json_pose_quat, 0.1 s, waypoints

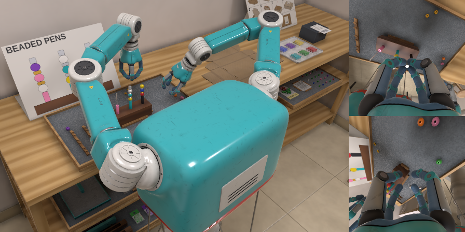R 410 -179 137, 37 31 -87, -88 40 -24, 31, tips 0 -22 124, 22 0 124, 0 22 123, -22 0 123. L 492 -52 196, 0 -1 -100, 87 -49 0, 8, tips 0 11 123, 10 0 123, 0 -10 123, -11 0 123. Base. Camera -418 564 930, 56 -52 -65, -65 -76 6
{"right": {"position": [0.410, -0.179, 0.137], "rotation": [0.250, -0.545, 0.800, 0.023], "gripper": 0.031, "thumb": [0.000, -0.022, 0.124], "index": [0.022, 0.000, 0.124], "middle": [0.000, 0.022, 0.123], "ring": [-0.022, 0.000, 0.123]}, "left": {"position": [0.492, -0.052, 0.196], "rotation": [0.002, 0.863, 0.506, -0.004], "gripper": 0.008, "thumb": [0.000, 0.011, 0.123], "index": [0.010, 0.000, 0.123], "middle": [0.000, -0.010, 0.123], "ring": [-0.011, 0.000, 0.123]}, "base": [0.000, 0.000, 0.000]}

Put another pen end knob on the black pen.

{"right": {"position": [0.419, -0.154, 0.137], "rotation": [0.330, -0.593, 0.734, 0.031], "middle": [0.000, 0.023, 0.123]}, "left": {"position": [0.457, -0.080, 0.200], "rotation": [0.000, 0.849, 0.528, -0.005], "gripper": 0.000, "thumb": [0.000, 0.005, 0.120], "index": [0.003, 0.002, 0.119], "middle": [0.000, -0.003, 0.120], "ring": [-0.003, 0.002, 0.118]}}
